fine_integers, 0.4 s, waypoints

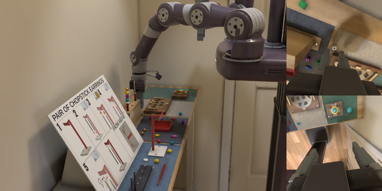R 238 -338 1127, 0 0 -100, 0 -100 0, 94. L 490 -85 847, 0 0 -100, 17 -99 0, 25. Base. Camera 117 1372 1389, 23 -92 -31, -97 -23 -2
23785,-33801,112741,31370,3,-55,9400,49041,-8467,84720,-31277,-2635,30,2492,0,0,0

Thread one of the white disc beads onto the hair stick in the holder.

23841,-33816,112728,31365,5,-61,9400,49388,-8396,81116,-31310,-2663,-38,2487,21,3,0
